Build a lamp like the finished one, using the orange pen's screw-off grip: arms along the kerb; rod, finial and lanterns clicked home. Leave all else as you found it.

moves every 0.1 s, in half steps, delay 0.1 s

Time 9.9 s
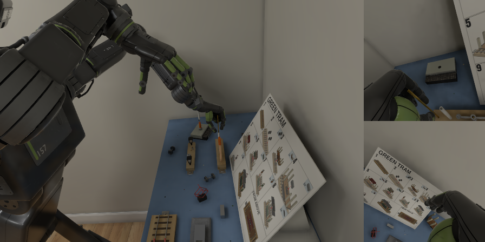C530 R479550389501600500599499485096t515488623i521606624m504606625r487607622l472604602e443520319 L515635470513599489408507462006t515469625i515438625m506456575r490460566l478461560e442539503

hold
L500496500t500494500i501504501
hold
Lt500494500i501505500
L498494499t500494500i501507500
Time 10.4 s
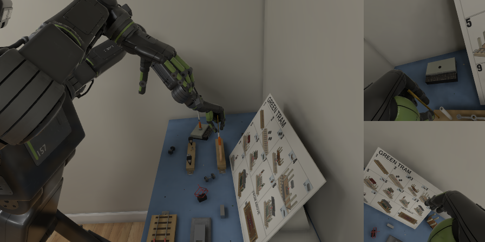C530 R479550389501600500599499485096t515488623i521606624m504606625r487607622l472604602e443520319 L516635471513599489408507462001t515465625i516441626m506456575r490460566l478461560e442539503

Lt500495500i501507500
L496494498t500499499i500506499
L496494498t500495498i500505498m500500498r500500499l500500499
L496494498i500504498m500500497r500500497l500500497
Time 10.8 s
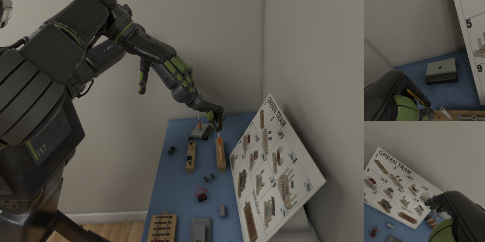C530 R479550389501600500599499485096t515488623i521606624m504606625r487607622l472604602e443520319 L516634471513599489408508462000t515462625i517446626m506456575r490460566l478461560e442539503

L496492498t501492498i501504499m500500497
L496490498m500500497r500500497
L496490498i501506498m500500497r500499498l501499498
L496494498
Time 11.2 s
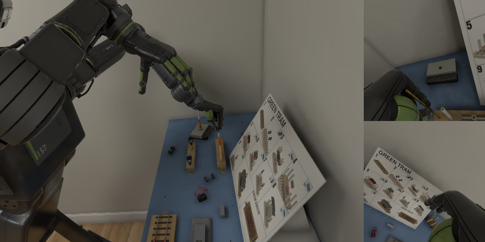C530 R479550389500600500599500485096t515488623i521606624m504606625r487607622l472604602e443520319 L515633471513599489408507461000t515460624i516445626m506456571r490460563l478461557e441538504

hold
Lm500500499r500499498l500500499
hold
L497488496
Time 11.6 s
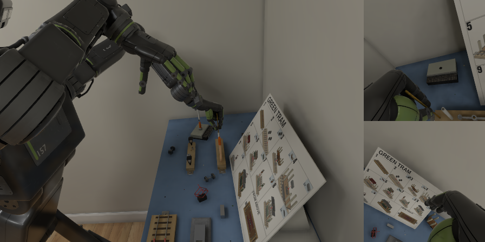C530 R479550389501600500599499485096t515488623i521606624m504606625r487607622l472604602e443520319 L515633471513599489408507461000t515460624i516446626m506456569r490459562l479460556e441538504

L497476496
L497468496
L496462498
L491452500500502500500
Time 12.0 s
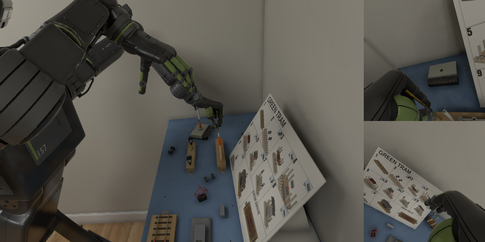C530 R479550389500600500599500485096t515488623i521606624m504606625r487607622l472604602e443520319 L515629470513599489408508462000t515460624i516446626m506456569r490459560l478460555e440535504

L482444500500506500500
L462444501500510500500
L443446503500510500500e438476530
L436454502500510500500e433484531
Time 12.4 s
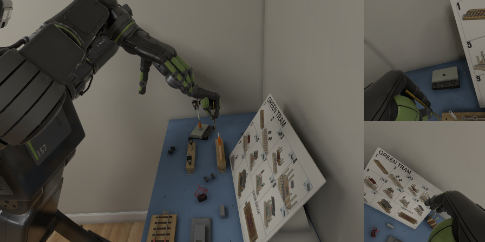C530 R479550389500600500599500485096t515488623i521606624m504606625r487607622l472604602e443520319 L511618471513598488406508466000t515460624i516446626m506456569r490459560l478460555e431530508

L440464499499510502500
L455474500501506503500
L471480499
L486488497
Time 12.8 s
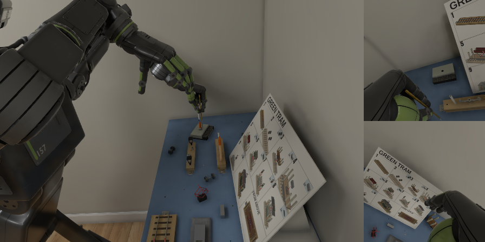C530 R479550389501600500599499485096t515488623i521606624m504606625r487607622l472604602e443520319 L499610471512598487404507471000t515460624i516446626m506456569r490459560l478460555e418528514

hold
L498498499500502500500
hold
hold
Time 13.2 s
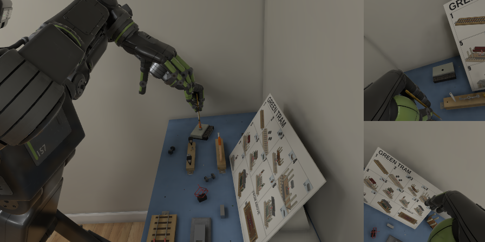C530 R479550389500600500599500485096t515488623i521606624m504606625r487607622l472604602e443520319 L497609471511599487404507472000t515460624i516446626m506456569r490459560l478460555e416528515

hold
L497496501500498500500
L498494508e491516509
L499490515500496500500e482532518
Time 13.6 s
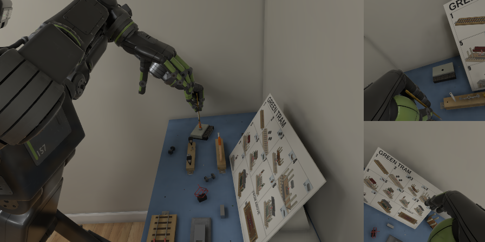C530 R479550389501600500599499485096t515488623i521606624m504606625r487607622l472604602e443520319 L497609472511599487404507472000t515460624i516446626m506456569r490459560l478460555e416528515

L499490520500494500500e477542524
L498492521500494500500e476558526
L497494519500494500500e476574526
L496496512e480588521
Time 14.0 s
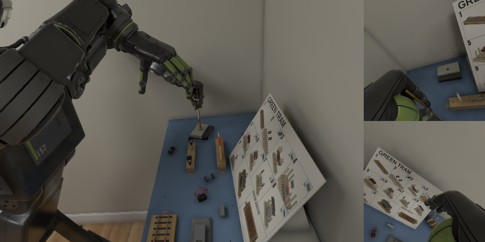C530 R479550389501600500599499485096t515488623i521606624m504606625r487607622l472604602e443520319 L498607476511599487405507468000t515460624i516446626m506456569r490459560l478460555e411537520

L496498507e480590517
L495500506501498498500e488584510
Re501500503 L496500498e495574502
L496502489502502501500
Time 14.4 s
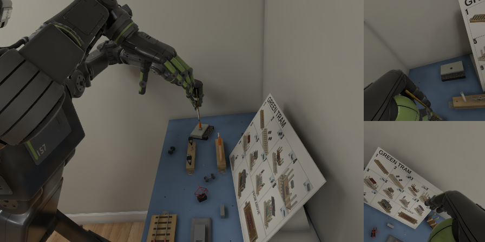C530 R479550389500600500599500485096t515488623i521606624m504606625r487607622l472604602e443520318 L497607478512598488406507466000t515460624i516446626m506456569r490459560l478460555e407556523

L496506478501506503500e508570493
L498500472500506500500e510568489
L498502472500506500500e512562486
L498500477500506500500e512548486
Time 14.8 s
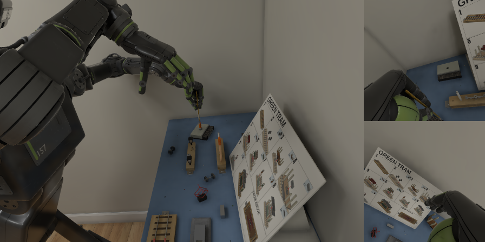C530 R479550389501600500599499485096t515488623i521606624m504606625r487607622l472604602e443520318 L497609475511599487405507469000t515460624i516446626m506456569r490459560l478460555e409571522

L497498483500504500500e507530490
Le502514496
hold
hold
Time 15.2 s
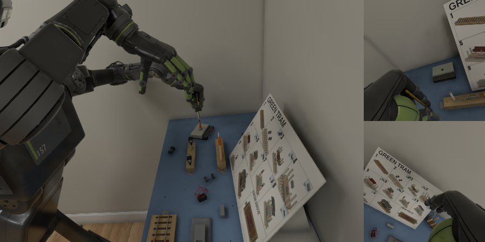C530 R479550389500600500599500485096t515488623i521606624m504606625r487607622l472604602e443520319 L497609471511599487404507472000t515460624i516446626m506456569r490459560l478460555e410578519

L499498497
L499498497
L505500498
L519504498
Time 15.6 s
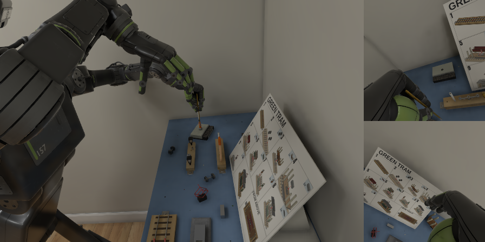C530 R479550389501600500599499485096t515488623i521606624m504606625r487607622l472604602e443520319 L497609471511599487404507472000t515460624i516446626m506456569r490459560l478460555e410579519

L542508496
L565514495501498498500
L582516496501494498500
L592516495501494498500
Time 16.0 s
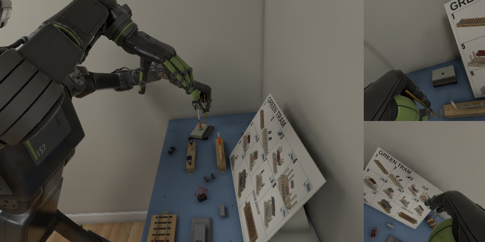C530 R479550389501600500599499485096t515488623i521606624m504606625r487607622l472604602e443520319 L507611471511599487404507471000t515460624i516446626m506456569r490459560l478460555e418586514

L597514493501494498500
L599514494501494498500
L599518494502492496500
L598522496502492496500
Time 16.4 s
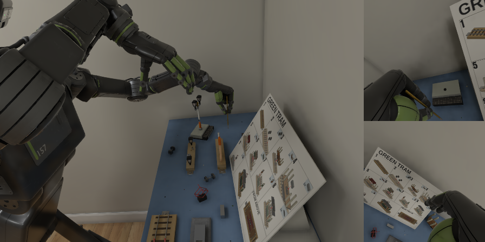C530 R479550389501600500599499485096t515488623i521606624m504606625r487607622l472604602e443520319 L529615470511599488406507467000t515460624i516446626m506456569r490459560l478460555e434594501

L589528496502494496500
L575536497501494498500
L551538496501496498500
L525534499
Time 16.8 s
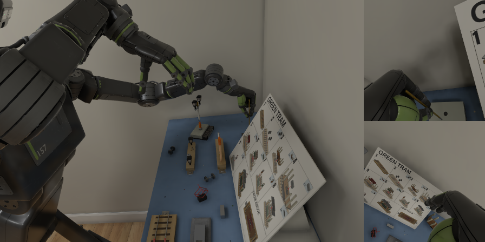C530 R479550389501600500599499485096t515488623i521606624m504606625r487607622l472604602e443520319 L549622469512599489407508463000t515460624i516446626m506456569r490459560l478460555e448594486

L508522502502498496500
L499510502501498498500
hold
hold
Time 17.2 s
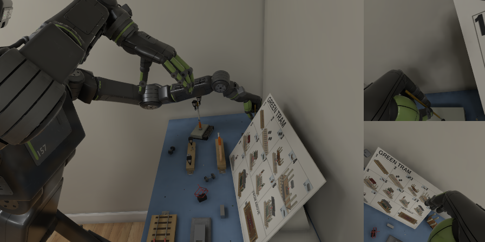C530 R479550389501600500599499485096t515488623i521606624m504606625r487607622l472604602e443520319 L553628469513599490408509462000t515460624i516446626m506456569r490459560l478460555e449595483

hold
L497500496
L496504496
L496504496
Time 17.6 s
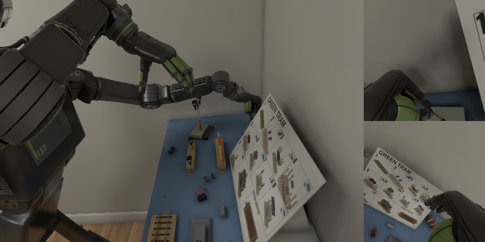C530 R479550389501600500599499485096t515488623i521606624m504606625r487607622l472604602e443520319 L553628469513599490408509462000t515460624i516446626m506456569r490459560l478460555e449595483

L496504498
L496504498
L496504498
L496502498
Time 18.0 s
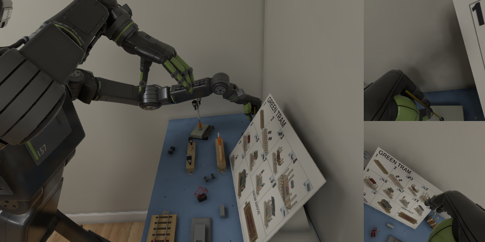C530 R479550389501600500599499485096t515488623i521606624m504606625r487607622l472604602e443520319 L552630469513599490408509462000t515460624i516446626m506456569r490459560l478460555e449596483

L498502499
hold
hold
hold
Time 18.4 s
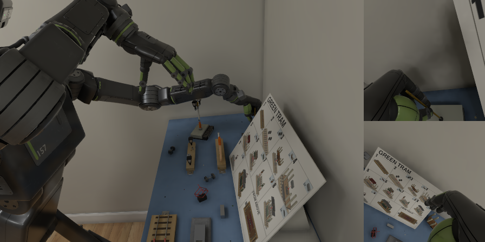C530 R479550389501600500599499485096t515488623i521606624m504606625r487607622l472604602e443520319 L553631469513599490408509462000t515460624i516446626m506456569r490459560l478460555e449596483

L496502498
L496508498
L496510498
L496506498
L498502499
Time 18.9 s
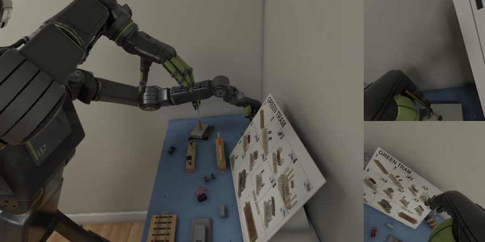C530 R479550389501600500599499485096t515488623i521606624m504606625r487607622l472604602e443520319 L552633469513599490408509462000t515460624i516446626m506456569r490459560l478460555e448597482

hold
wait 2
Lt501497499i501503499
Lt500501500i500501500
Lt500502500i500498500
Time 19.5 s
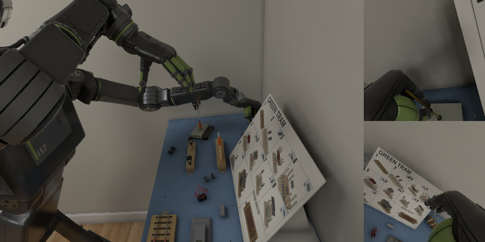C530 R479550389501600500599499485096t515488623i521606624m504606625r487607622l472604602e443520319 L553634469513599490408509462000t515460624i516446626m506456569r490459560l478460555e448597482

Lt500504500i499496500
Lt500510500i498489499m500500501r500500501l500500501
Lt501517499i499482499m500500502r500501503l500500502
Lt500514500i499486500m500501503r500502503
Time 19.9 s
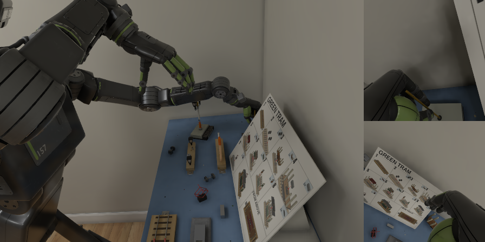C530 R479550389501600500599499485096t515488623i521606624m504606625r487607622l472604602e443520319 L553634469513599490408509462001t514465625i516442626m506456569r490459560l478460555e448597482

Li500492500m500501503r500501503l500500502
Lt500503500m500500502r500500502
Lm500500502r500500502l500500501
Lm500499502r500500502l500500501
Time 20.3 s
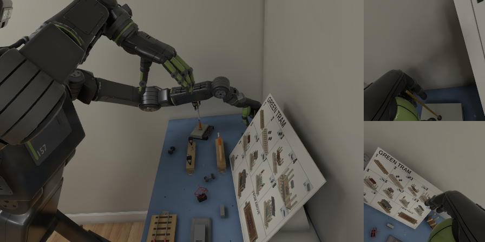C530 R479550389501600500599499485096t515488623i521606624m504606625r487607622l472604602e443520319 L553634469513599490408509462021t515479624i515428625m506457573r490460565l478460558e448597482

hold
L496496498l501501502
Ll501501501
L496492498
L496482498
L498464499
L498444499
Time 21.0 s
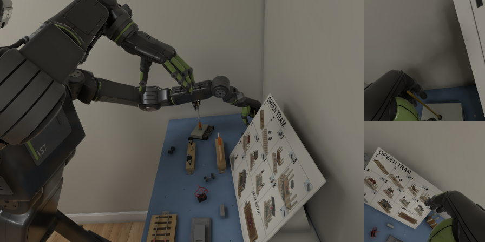C530 R479550389501600500599499485096t515488623i521606624m504606625r487607622l472604602e443520319 L552632469513599490408509462022t515479624i515428625m506456574r490460566l479461559e448597483

L498440499502500501500
L499450497503500504500
L499456497507500508500
L502454496511500514500
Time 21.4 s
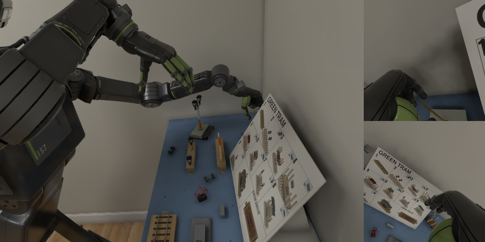C530 R479550389501600500599499485096t515488623i521606624m504606625r487607622l472604602e443520319 L553621469513599491408508462022t515479624i515428625m506456574r490460566l479461559e451593483

L502456496512500517500
L500466496511500514500
L498478499
L496488498504500502500
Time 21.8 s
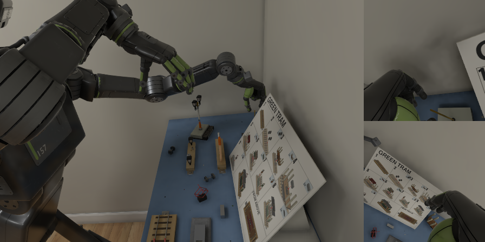C530 R479550389500600500599499485096t515488623i521606624m504606625r487607622l472604602e443520319 L553613469502600499407501462022t515479624i515428625m506456574r490460566l479461559e457585479

hold
hold
hold
hold
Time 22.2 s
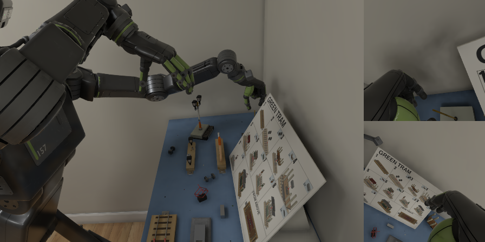C530 R479550389501600500599499485096t515488623i521606624m504606625r487607622l472604602e443520319 L553612469501600500407501462022t515479624i515428625m506456574r490460566l479461559e458585478

hold
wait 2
L508500502
L521502506
L525502508
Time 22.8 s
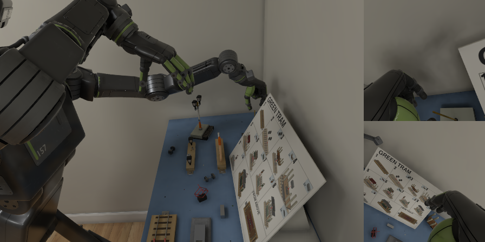C530 R479550389501600500599499485096t515488623i521606624m504606625r487607622l472604602e443520319 L555612470501600500407501462022t515479624i515428625m506456574r490460566l479461559e458584477

L521502506
L512502504
L502502501
L498506499
